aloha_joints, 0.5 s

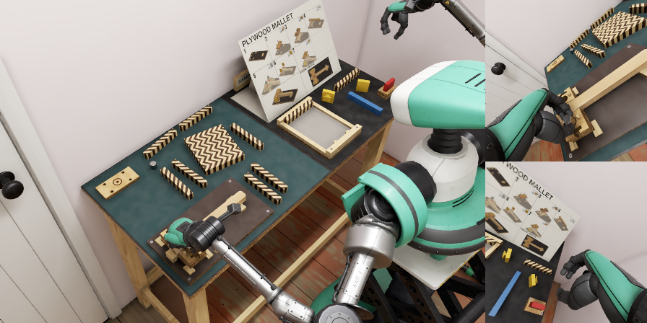R joints 95 73 -48 103 -101 92 -154, 521 -366 257, 0 0 -100, 100 -1 0, 25, tips 15 27 124, 23 67 125, 7 67 126, -10 40 66, -22 40 59. L joints 119 124 -97 113 87 -63 -4, 356 563 69, 0 -1 -100, -99 -12 0, 12, tips 15 -33 125, 24 -60 126, 6 -60 125, -10 -43 56, -22 -42 51. Torso joints 183. Base. Camera -228 837 1116, 52 -40 -75, -61 -79 0
[2.068, 2.159, -1.695, 1.975, 1.523, -1.100, -0.067, 0.13, 0.015, -0.033, 0.125, 0.024, -0.060, 0.126, 0.006, -0.060, 0.125, -0.010, -0.043, 0.056, -0.022, -0.042, 0.051, 1.653, 1.281, -0.832, 1.805, -1.771, 1.609, -2.691, 0.26, 0.015, 0.027, 0.124, 0.023, 0.067, 0.125, 0.007, 0.067, 0.126, -0.010, 0.040, 0.066, -0.022, 0.040, 0.059, 0.183, 0.000, 0.000, 0.000]

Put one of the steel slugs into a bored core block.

[2.064, 2.163, -1.705, 1.980, 1.518, -1.086, -0.066, 0.00, 0.016, -0.046, 0.121, 0.023, -0.052, 0.123, 0.006, -0.056, 0.123, -0.010, -0.043, 0.056, -0.022, -0.042, 0.051, 1.653, 1.282, -0.832, 1.805, -1.771, 1.609, -2.691, 0.26, 0.015, 0.026, 0.124, 0.023, 0.067, 0.125, 0.006, 0.067, 0.126, -0.010, 0.040, 0.066, -0.022, 0.040, 0.060, 0.183, 0.000, 0.000, 0.000]
